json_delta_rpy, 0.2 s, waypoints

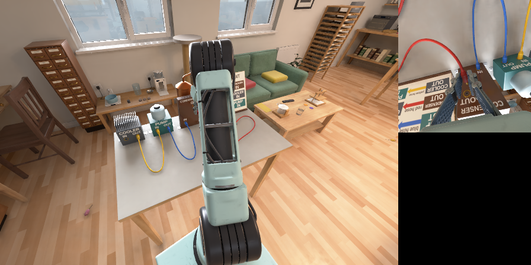R 627 -285 185, 29 -4 -96, 12 99 -1, 16. Base. Camera -9 92 704, 62 -38 -69, -52 -85 0

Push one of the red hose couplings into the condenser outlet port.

{"arm": {"position": {"x": 4.3, "y": -2.6, "z": 0.0}, "rotation": {"roll": 0.0, "pitch": 0.1, "yaw": 0.0}, "grip": 0.00}, "base": {"forward": -0.3, "left": 0.1, "turn_left": 0.0}}
